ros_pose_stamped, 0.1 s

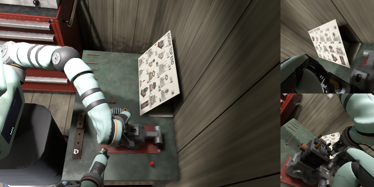R 475 -185 1081, 8 20 -98, 36 91 21, 14, tips 14 20 91, 14 58 92, 6 36 62. L 553 -29 1049, 3 5 -100, -40 -92 -6, 4, tips 15 -25 90, 16 -47 91, 5 -36 61. Base. Camera 512 -331 1797, 12 51 -85, 99 -2 13
right_pose: {position: {x: 0.4750, y: -0.1849, z: 1.0814}, orientation: {x: 0.188, y: 0.976, z: 0.105, w: 0.018}}
right_gripper: {position: 0.0142}
right_thumb: {thumb_x: 0.0140, thumb_y: 0.0204, thumb_z: 0.0908}
right_index: {index_x: 0.0145, index_y: 0.0582, index_z: 0.0918}
right_middle: {middle_x: 0.0056, middle_y: 0.0363, middle_z: 0.0620}
left_pose: {position: {x: 0.5528, y: -0.0289, z: 1.0491}, orientation: {x: -0.979, y: 0.203, z: -0.007, w: 0.027}}
left_gripper: {position: 0.0039}
left_thumb: {thumb_x: 0.0149, thumb_y: -0.0251, thumb_z: 0.0903}
left_index: {index_x: 0.0161, index_y: -0.0467, index_z: 0.0913}
left_middle: {middle_x: 0.0053, middle_y: -0.0365, middle_z: 0.0605}
base: {forward: 0.0000, left: 0.0000, turn_left: 0.000}

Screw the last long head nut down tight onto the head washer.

right_pose: {position: {x: 0.4752, y: -0.1853, z: 1.0812}, orientation: {x: 0.189, y: 0.976, z: 0.104, w: 0.018}}
right_gripper: {position: 0.0140}
right_thumb: {thumb_x: 0.0143, thumb_y: 0.0199, thumb_z: 0.0907}
right_index: {index_x: 0.0145, index_y: 0.0582, index_z: 0.0917}
right_middle: {middle_x: 0.0056, middle_y: 0.0362, middle_z: 0.0620}
left_pose: {position: {x: 0.5525, y: -0.0290, z: 1.0486}, orientation: {x: -0.966, y: 0.258, z: -0.005, w: 0.025}}
left_gripper: {position: 0.0000}
left_thumb: {thumb_x: 0.0149, thumb_y: -0.0341, thumb_z: 0.0863}
left_index: {index_x: 0.0171, index_y: -0.0377, index_z: 0.0863}
left_middle: {middle_x: 0.0053, middle_y: -0.0365, middle_z: 0.0575}
base: {forward: 0.0000, left: 0.0001, turn_left: 0.000}
